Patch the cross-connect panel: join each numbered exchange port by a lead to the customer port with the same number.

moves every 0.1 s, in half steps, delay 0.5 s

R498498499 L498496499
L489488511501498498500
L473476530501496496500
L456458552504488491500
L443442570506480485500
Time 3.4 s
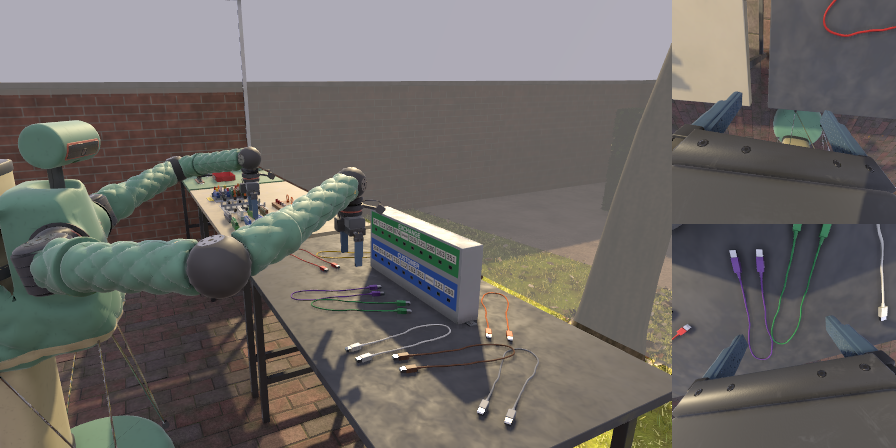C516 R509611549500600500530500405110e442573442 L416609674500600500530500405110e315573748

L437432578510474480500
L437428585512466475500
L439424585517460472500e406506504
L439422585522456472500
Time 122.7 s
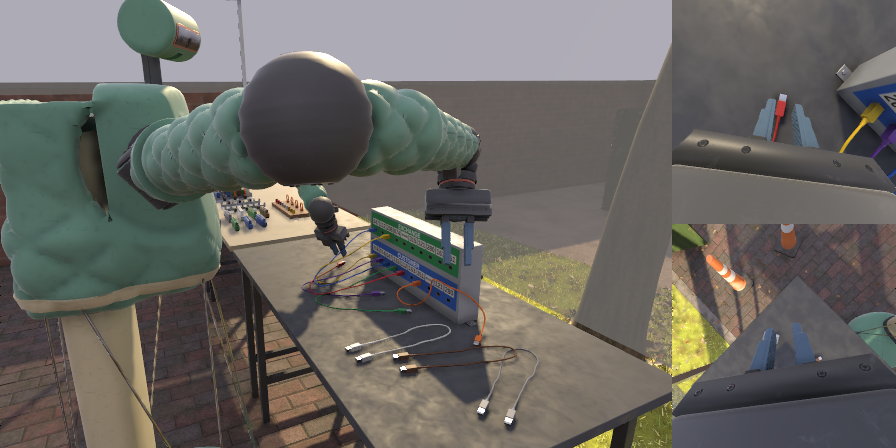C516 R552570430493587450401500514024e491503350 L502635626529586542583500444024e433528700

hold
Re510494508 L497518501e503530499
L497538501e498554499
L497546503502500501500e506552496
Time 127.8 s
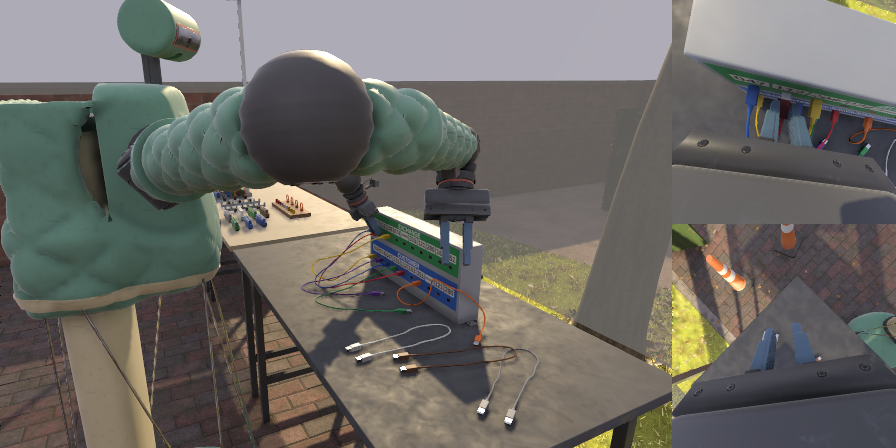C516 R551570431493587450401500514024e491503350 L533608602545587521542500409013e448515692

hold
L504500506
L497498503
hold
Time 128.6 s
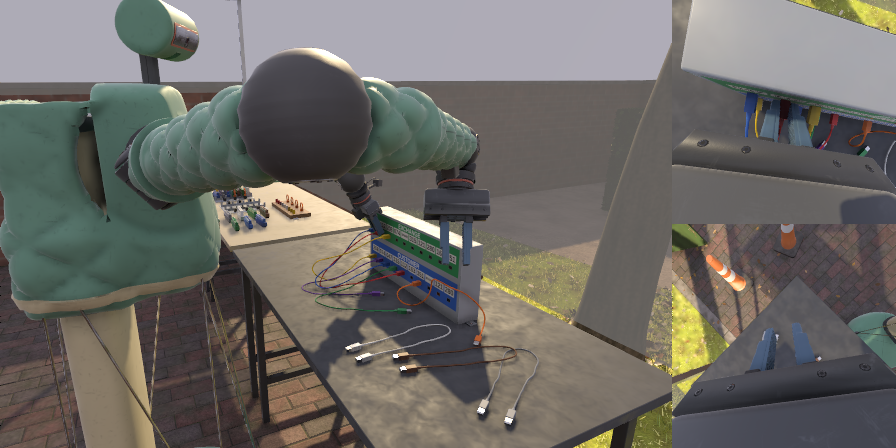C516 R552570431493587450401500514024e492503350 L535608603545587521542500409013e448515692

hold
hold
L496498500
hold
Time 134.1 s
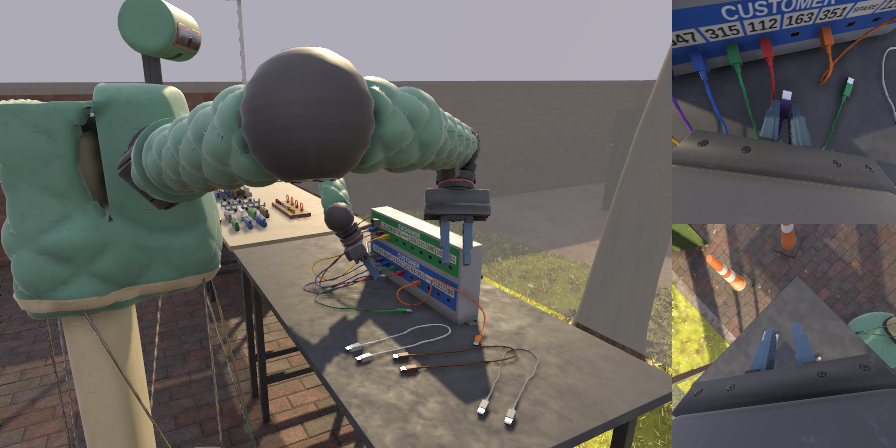C516 R551570431493587450401500514024e491502350 L530628563552586500501500400013e472528674

L530534559500480500500
L530532540501490498500e502518501
L518518515
hold
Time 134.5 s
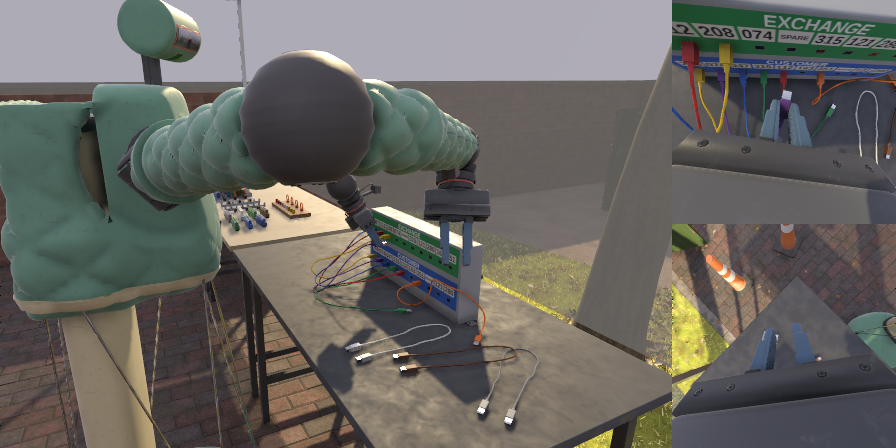C516 R551570430493587450401500514024e492503350 L532602570550586515530499404013e469513676

L496496499500500500500
hold
hold
L508498507
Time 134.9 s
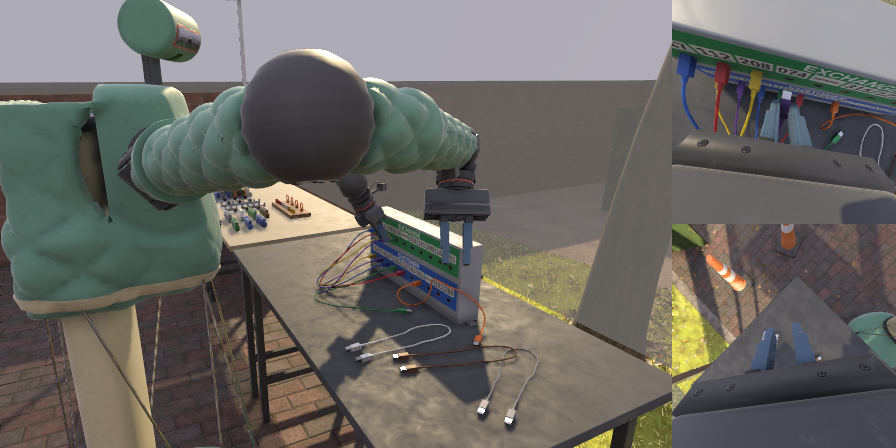C516 R552570431493586450401500514024e492503350 L538608580547586521542499409013e467517678

L516498508
L518498509
L516498508
L513498510
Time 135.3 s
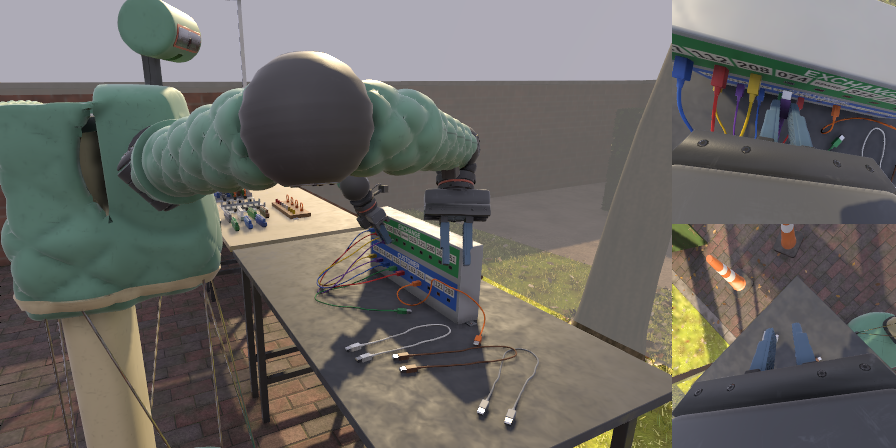C516 R551570430493587450401500514024e491503350 L538609580547586522542500409013e467517678

L515498510
L517498511
L521498512
L521498512
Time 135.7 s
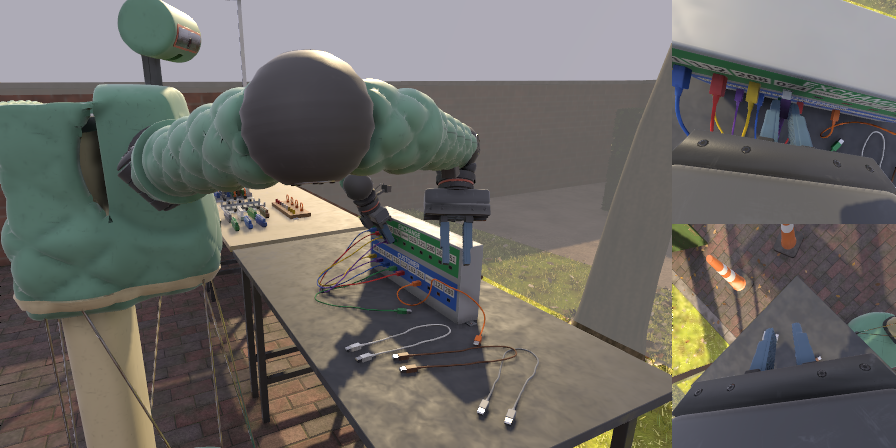C516 R552570431493587450401500514024e491503350 L541609581547586521542500409013e467517678

hold
hold
L510498508
L504498506
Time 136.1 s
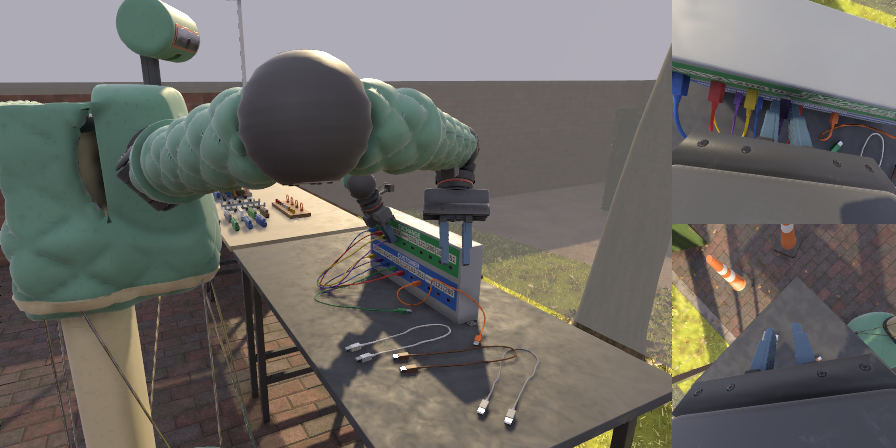C516 R551570430493587450401500514024e492503350 L543608582546586521542500409013e467517678

L500498504
L497498503
L495498502
hold
hold
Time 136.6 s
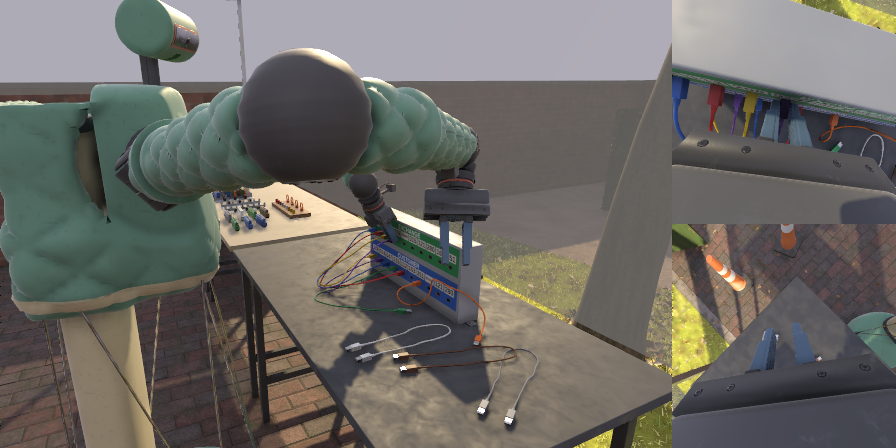C516 R551570430493587450401500514024e492503351 L544609582546586521542500409013e467517678

L497498501502500501511
hold
hold
hold
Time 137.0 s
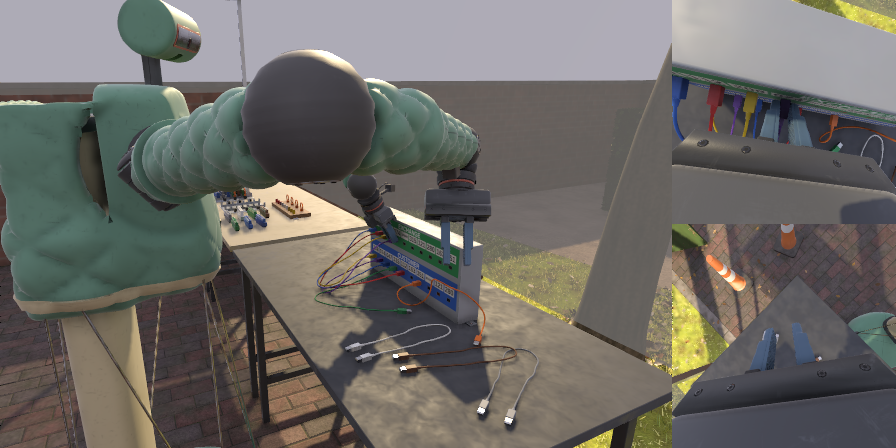C516 R552570431493587450401500514024e492503350 L544609583547586521542499409013e467517678

hold
hold
R499496502500488500500 L484474492500496500500
R502496501500472500500 L471454480498488499500
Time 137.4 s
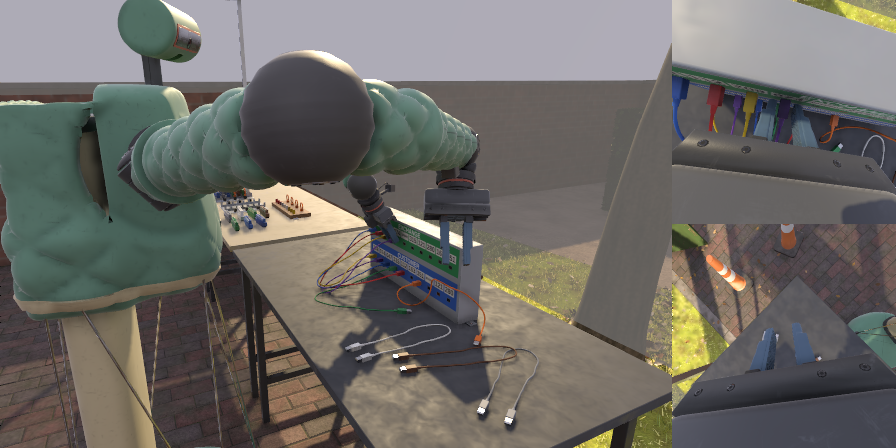C516 R551570431493587450401500514024e491503350 L544609583547586522542500409024e467517678

R502496501501458498500 L466452461498472499500
R502496501501448498500e488506491 L470468445500454500500e569492435
R504498501500442500500e486520486 L478478436502444501500
R506498502500440500500 L480484436502440501500
R507500505500440500500 L478488436500438500500
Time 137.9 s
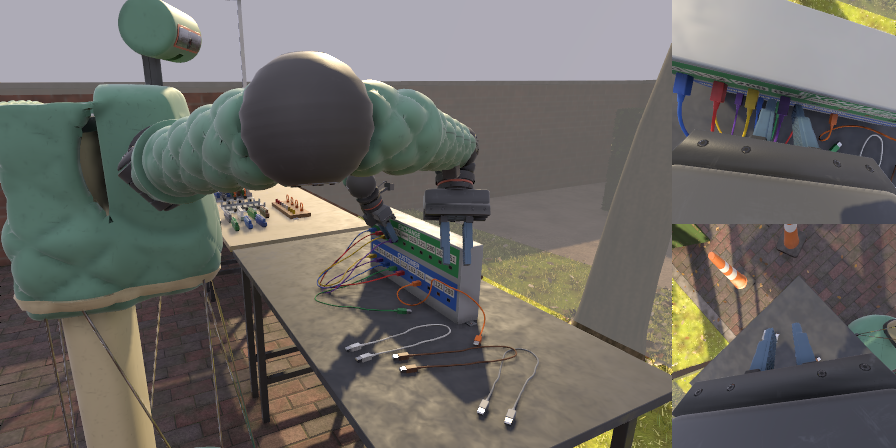C516 R552570431498587450400500504024e491504349 L541604580546586523545500411024e468515677

R503496508500440500500e473546476 L477492437500440500500e567504410
R501494509498440499500 L477496437500440500500e565476399
R500496504501442498500 L477500437500440500500e558460396
R502494507501440498500 L477506433500438500500e554462396
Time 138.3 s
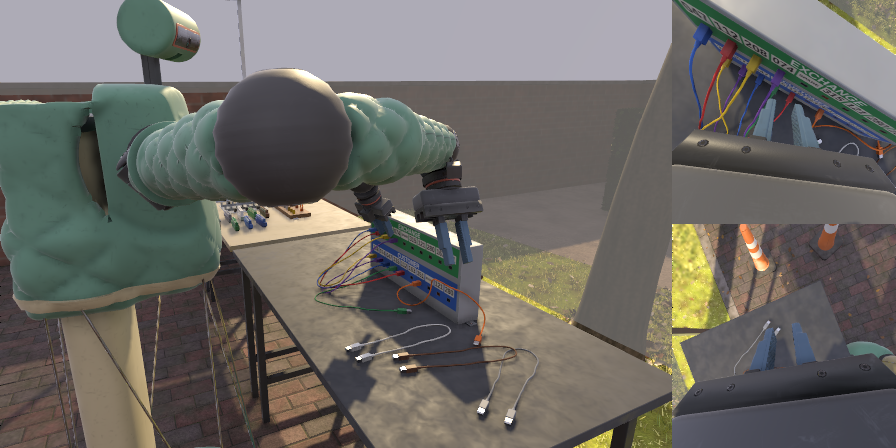C516 R553570431515587453405500469024e487507346 L537599569536586537571500430024e479513666

R502496507500440500500 L477510433500438500500e545478406
R501498509500442500500 L478516436500440500500e538512425
R501498509500444500500 L478522436500438500500e534512423
R501496509500456500500 L478526436500438500500e531502422
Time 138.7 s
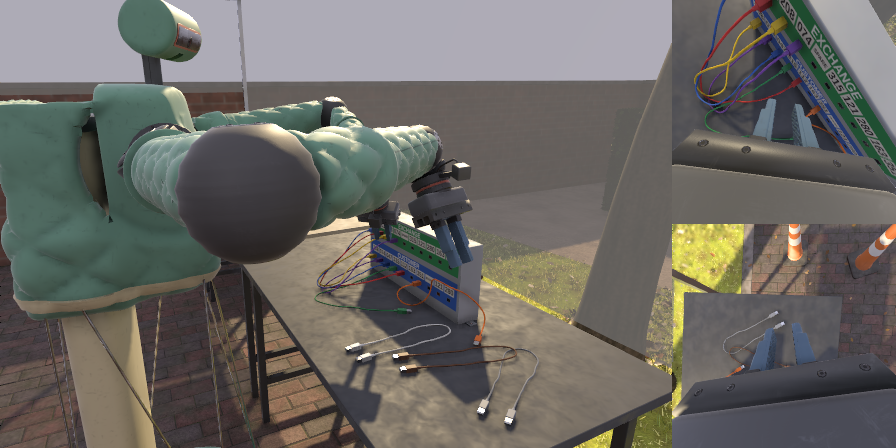C516 R555570432534587463427500432024e480516340 L533599556517586549595500468024e493512648

R498494506500470500500 L478524436499440497500e527520437
R496496505500484500500 L477528433498440499500e524544449
R497496503501494498500 L478530431498438499500e521556457
L481528433500440500500
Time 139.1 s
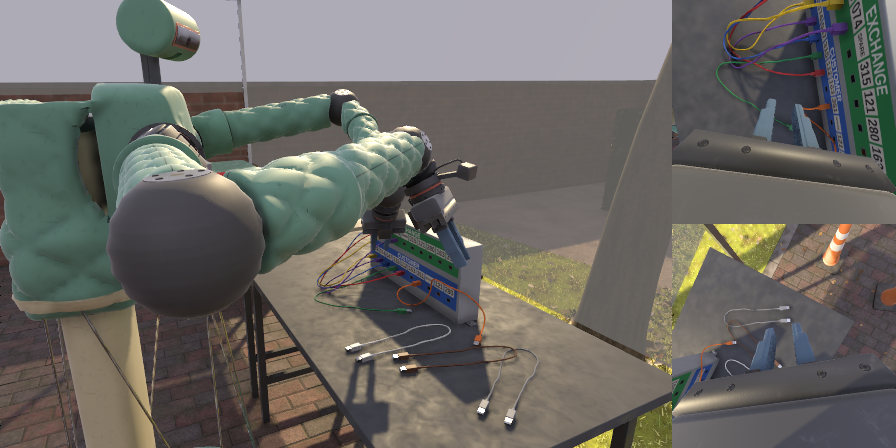C516 R555570433547587484468500405024e466527333 L528603539490585551598500519024e504508625

R497496501500500500500 L481526433500440500500
L481528433498440499500
L481528428498438499500
L481528428500440500500e509570482
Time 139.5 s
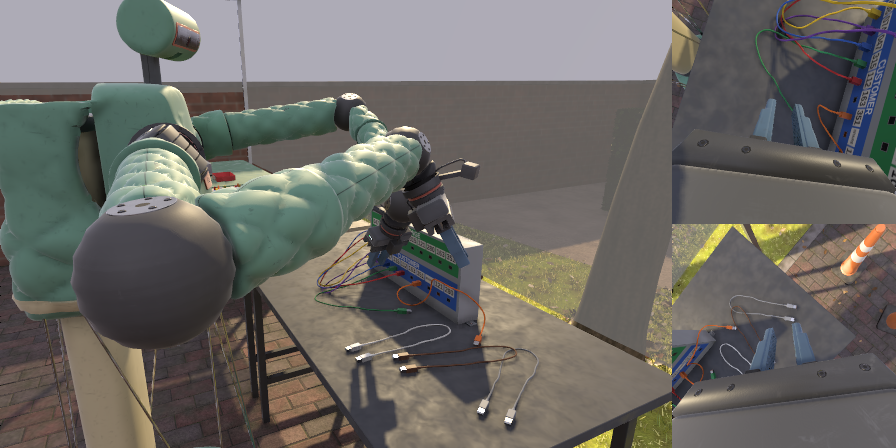C516 R556570434549587491481500402024e463530332 L524608526471586543583500555024e508510616

L483528429500440500500
L483530429500440500500
L485528428501438498500
L485528428499438497500
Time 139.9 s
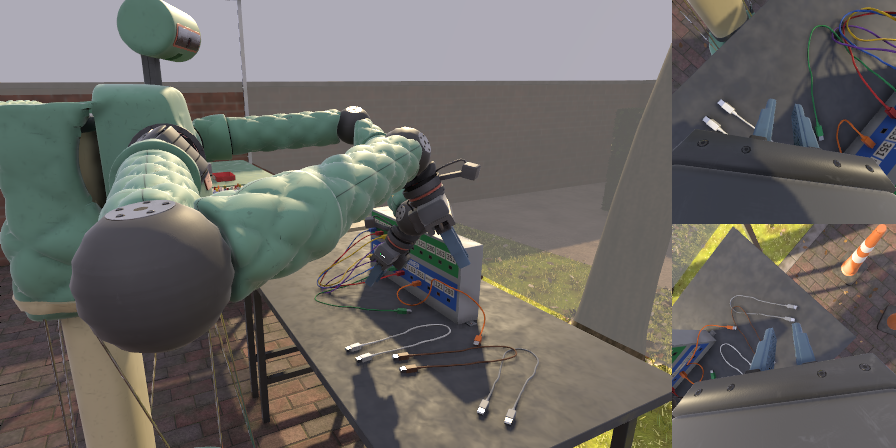C516 R556570433549587491482500402024e462530332 L521615512455586526551500586024e510520611

L487528428498438499500
L488532431498442499500
L490536438500446500500
L491538458501464498500
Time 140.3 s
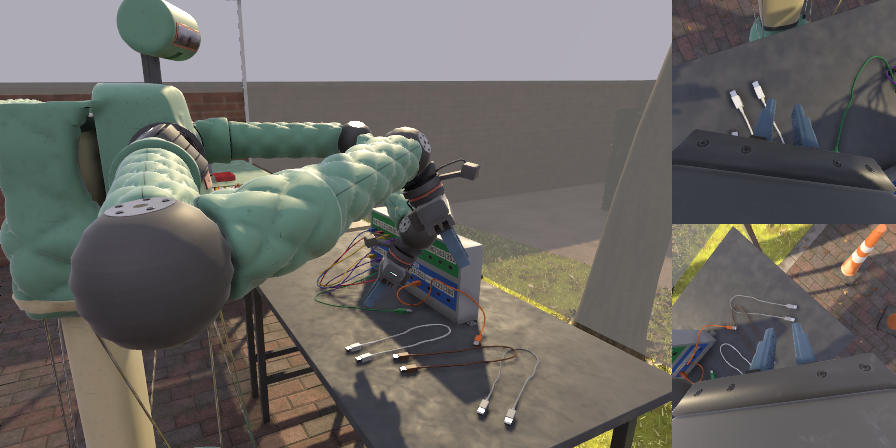C516 R556570434549587491482500402024e462530332 L517621496448585505509499600024e511531608

L494538476498480499500
L497524492498492499500
hold
R497496503
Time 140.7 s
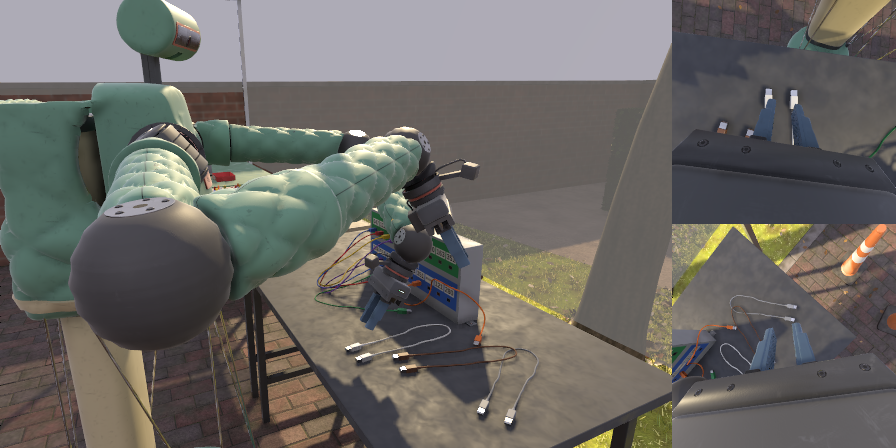C516 R556570434549587491482500402024e462530332 L515629479452586481461499592024e512539606

hold
hold
hold
L497518501
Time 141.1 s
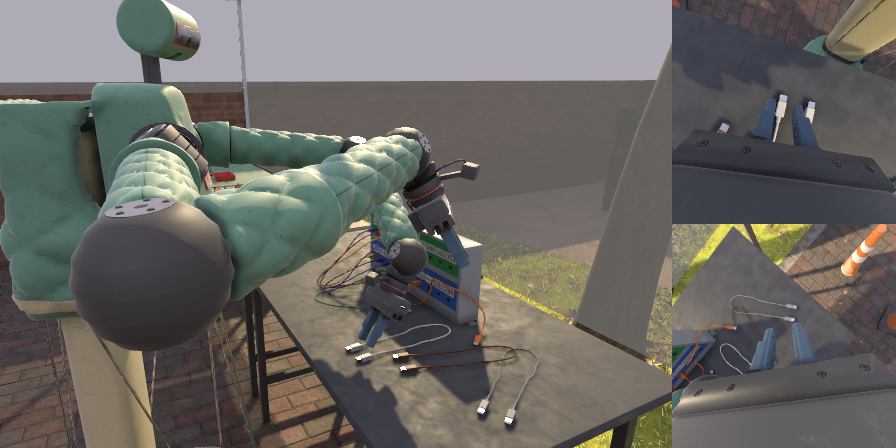C516 R556570433549587491482500402024e462530332 L515635476454586476453500588024e512543604

L497538501
L497544501500502500500
L500536500
L498520499
hold
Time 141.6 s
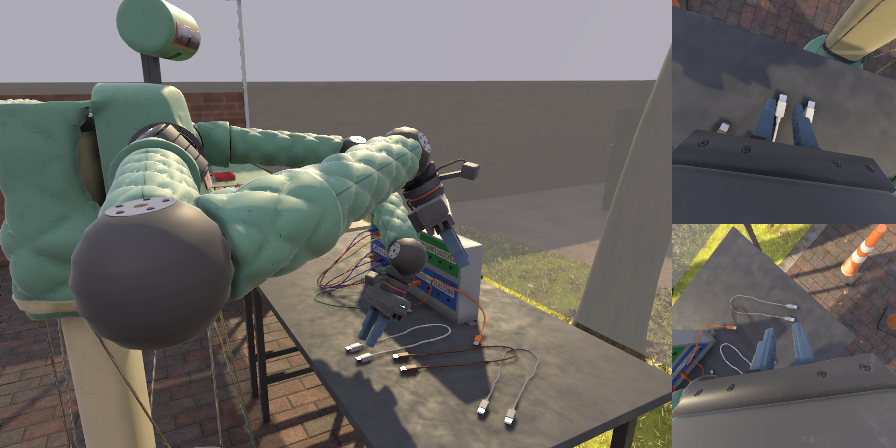C516 R556570434549587491482500402024e462530332 L515635476454586476453500588024e512543604

L497496501
hold
hold
hold
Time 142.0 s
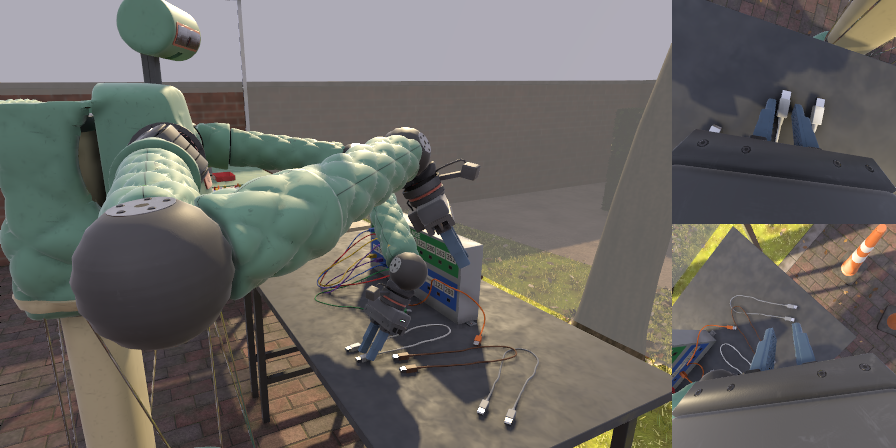C516 R556570434549587491482500402024e462530332 L515644476454586476454500589024e511548603

L497498501500500500476
hold
hold
hold
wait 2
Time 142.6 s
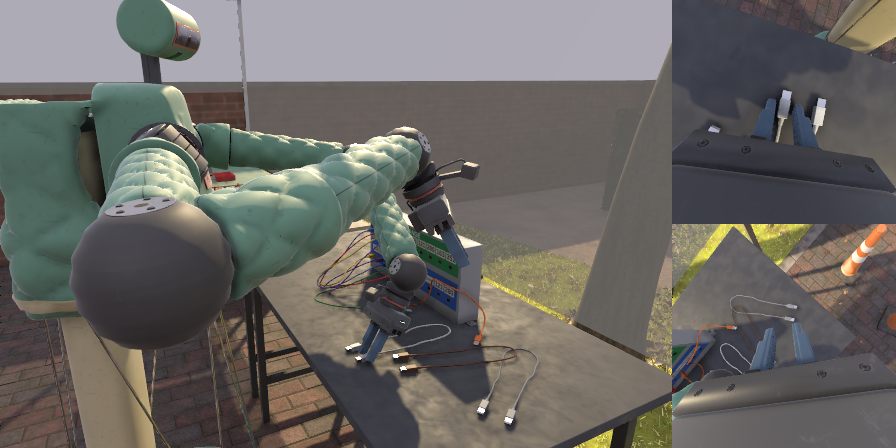C516 R556570434549587491482500402024e462530332 L515645476454586476454500589024e511548602

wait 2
L491472505501506498500
L482450512501514498500
L461452528500532500500
L443468542499550502500
L433474551500560500500
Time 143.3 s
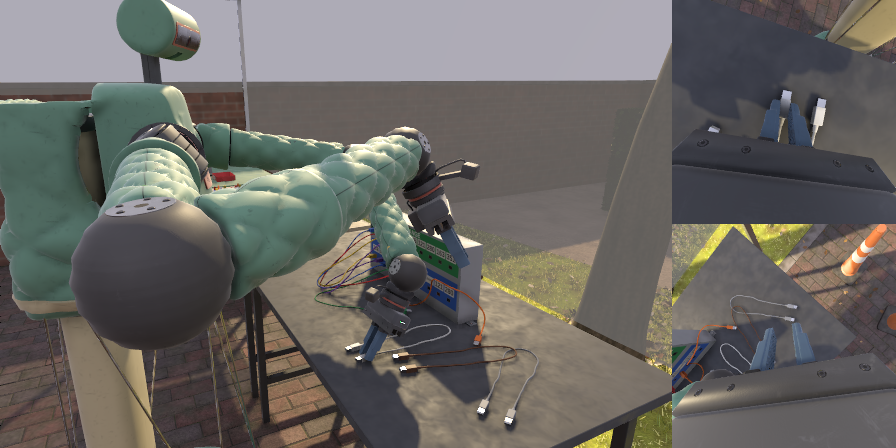C516 R556570434549587491482500402024e462530332 L515645476454586476454500589013e511549602

L434476554500562500500
L441478558500564500500
L448482561502564501500
L457484565502564501500
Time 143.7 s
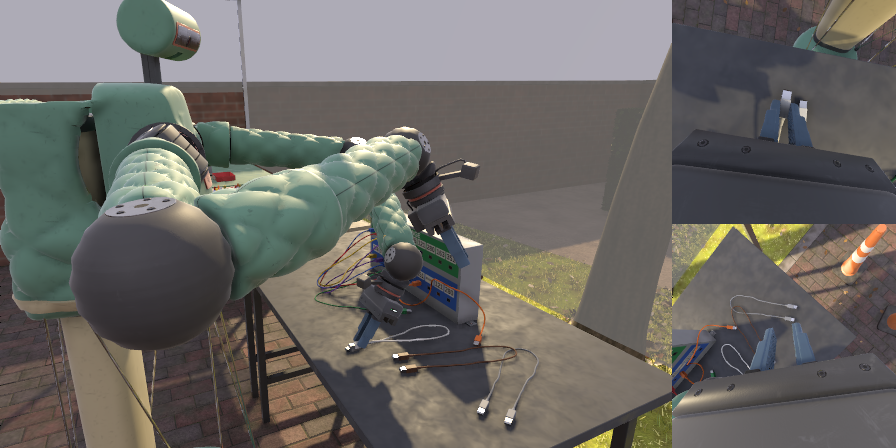C516 R556570434549587491482500402024e462530332 L509637480451586484470500595013e512544604

L467484567500562500500
L476486572500562500500
L481490576502562501500
L487490577502562501500e500464500
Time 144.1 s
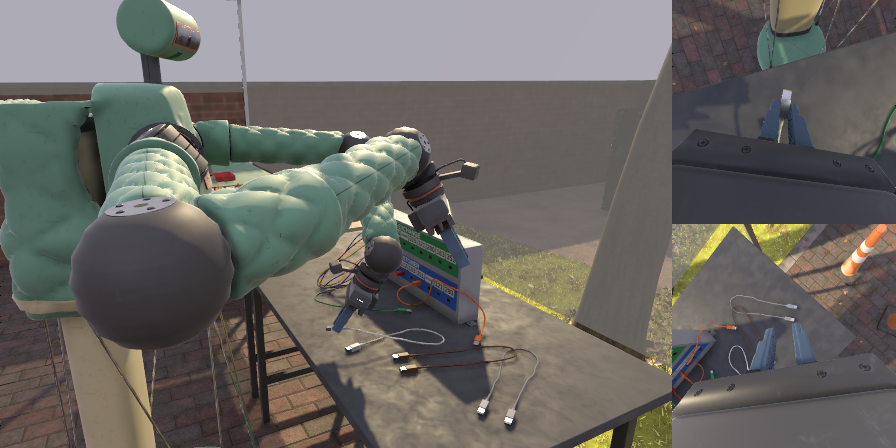C516 R556570434549587491482500402024e462530332 L497633491450586507515501599013e512539604

L491490578500564500500
L494490575500562500500
L497490574500564500500
L505490571500562500500
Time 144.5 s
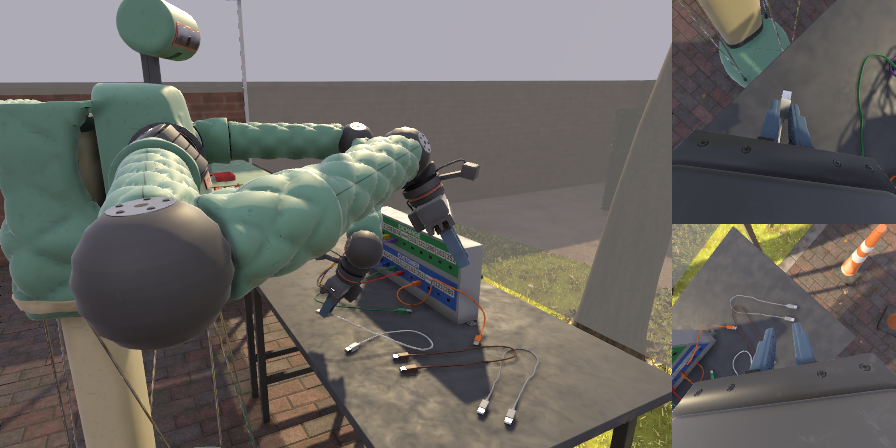C516 R556570434549587491482500402024e462530332 L491630506458586529557500582013e512532605

L515492566500562500500
L526494560500562500500
L539492554501562498500e490454513
L554494549501562498500e489450517
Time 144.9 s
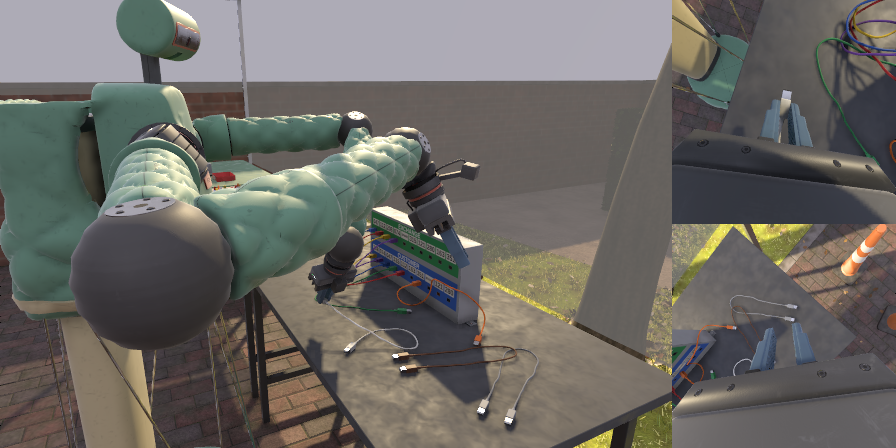C516 R556570434549587491482500402024e462530332 L489629522476586545588500547013e511524608

L563494542500560500500e487456523
L573494539500562500500e485458528
L580496538500562500500e483460528
L583494535500562500500e480460535
